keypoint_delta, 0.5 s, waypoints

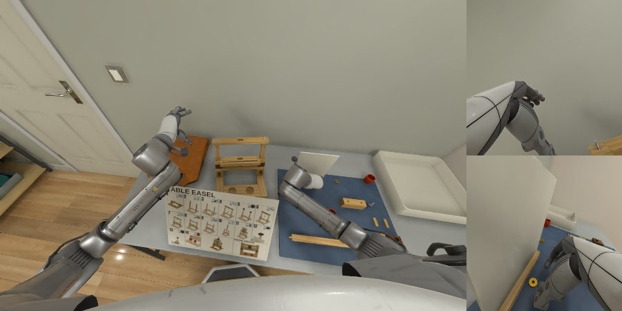R 381 771 431, 9 94 32, 99 -6 -11, 16, tips 16 28 122, 18 74 124, 7 47 80, -11 43 72. L -174 462 506, 30 72 63, 14 62 -77, 104, tips 9 10 133, 25 -112 135, 6 -113 135, -11 -113 131. Base. Camera 825, 0 78 62, 100 0 0

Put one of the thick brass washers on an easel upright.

R504537515502501499493502500t500500500i500500500m501500500r500500500 L500500500m500500500 B500500500
